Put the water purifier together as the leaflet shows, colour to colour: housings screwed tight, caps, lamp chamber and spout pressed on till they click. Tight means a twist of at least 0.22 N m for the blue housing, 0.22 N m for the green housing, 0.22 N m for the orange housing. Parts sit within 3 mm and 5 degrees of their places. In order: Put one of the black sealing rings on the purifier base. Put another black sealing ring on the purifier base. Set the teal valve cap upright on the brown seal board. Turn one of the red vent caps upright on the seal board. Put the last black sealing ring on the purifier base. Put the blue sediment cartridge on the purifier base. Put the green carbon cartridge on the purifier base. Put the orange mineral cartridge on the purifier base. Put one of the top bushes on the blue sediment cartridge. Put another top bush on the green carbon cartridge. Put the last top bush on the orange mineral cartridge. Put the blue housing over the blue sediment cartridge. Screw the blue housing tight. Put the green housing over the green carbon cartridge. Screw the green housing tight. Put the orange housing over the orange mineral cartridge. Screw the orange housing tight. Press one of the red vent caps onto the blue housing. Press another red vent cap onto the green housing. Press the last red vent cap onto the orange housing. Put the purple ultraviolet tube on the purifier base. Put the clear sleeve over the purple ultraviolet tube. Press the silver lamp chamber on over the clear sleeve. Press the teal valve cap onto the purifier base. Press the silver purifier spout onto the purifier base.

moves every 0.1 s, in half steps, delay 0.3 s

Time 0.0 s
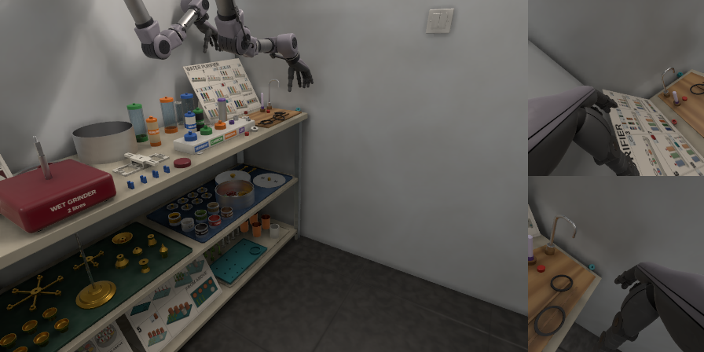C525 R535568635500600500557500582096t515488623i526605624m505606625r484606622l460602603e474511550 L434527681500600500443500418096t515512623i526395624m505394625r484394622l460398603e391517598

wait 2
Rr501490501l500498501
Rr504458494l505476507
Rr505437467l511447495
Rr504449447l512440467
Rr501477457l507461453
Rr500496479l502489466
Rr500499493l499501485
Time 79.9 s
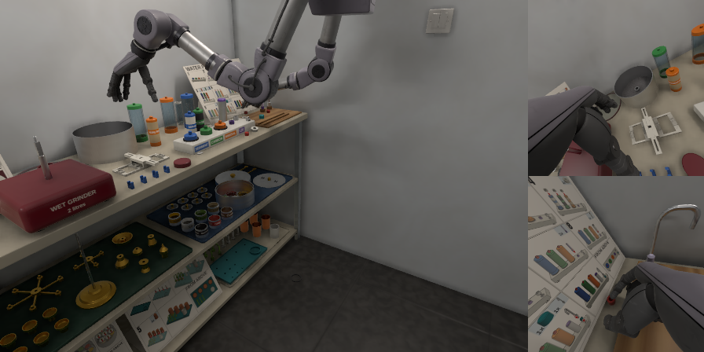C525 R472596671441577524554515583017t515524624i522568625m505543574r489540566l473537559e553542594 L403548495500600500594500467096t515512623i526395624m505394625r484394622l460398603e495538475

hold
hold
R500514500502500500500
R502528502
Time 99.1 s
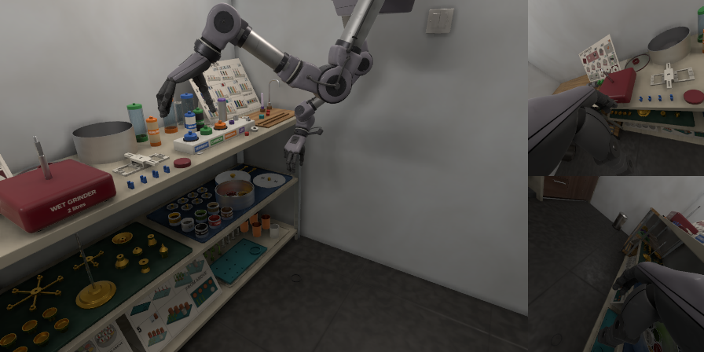C525 R532648587500600500443500418070t515504625i524589626m505589625r489540567l473538560e596539603 L451548451500600500600500510096t515512623i526395624m505394625r484394622l460398603e543538471

R500502500 L500502500
R500510500e500510500 L500510500e500510500
R500518500e500520500 L500518500e500520500
R500526500e502528501 L500526500e500528500
R500534500e502534501 L500534500e500534500
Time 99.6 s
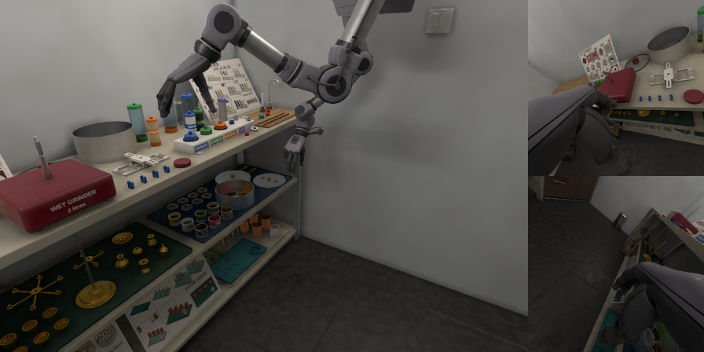C525 R532648588500600500443500418070t515504625i524589626m505589625r489540567l473538560e596539603 L451548451500600500600500510096t515512623i526395624m505394625r484394622l460398603e543538471

R500542500e498542499 L500542500e502542501
R500548500e496544499 L500550500e504544501
R500554500e492548499 L500554500e504546501
R500552500e494546500 L500552500e504546501
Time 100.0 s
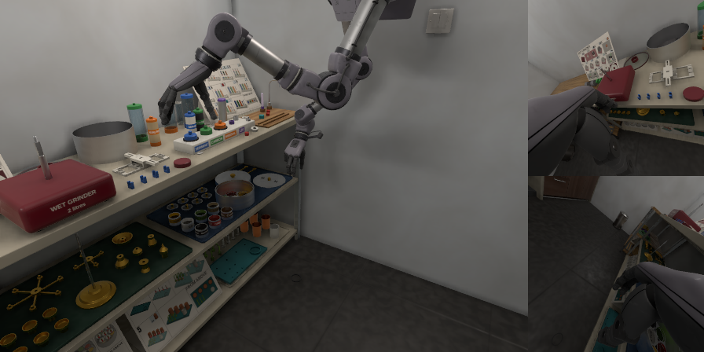C525 R532653588500600500443500418070t515504625i524589626m505589625r489540567l473538560e596544603 L451553451500600500600500510096t515512623i526395624m505394625r484394622l460398603e543543471

R500546500e498544499 L500546500e502544501
R500540500e500542500 L500542500e500542500
R500542500e500542500 L500542500e500542500
R500542500e502542501 L500540500e500542500
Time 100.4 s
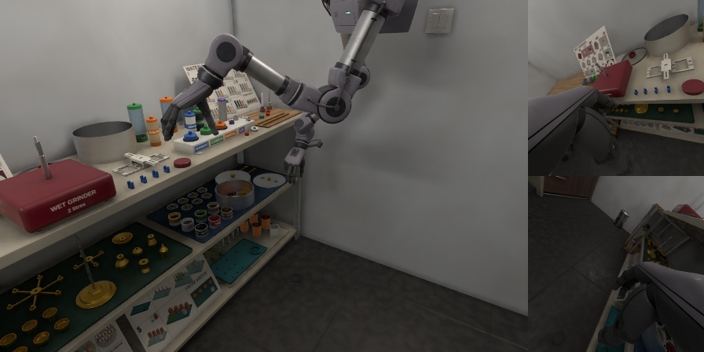C525 R532664588500600500443500418070t515504625i524589626m505589625r489540567l473538560e595554603 L451564451500600500600500510096t515512623i526395624m505394625r484394622l460398603e544553471

R500542500e500542500 L500542500e500542500
R502542501e502542501 L500542500e500542500
R500542500e502542501 L500542500e500544500
R500542500e502544501 L500542500e500544500
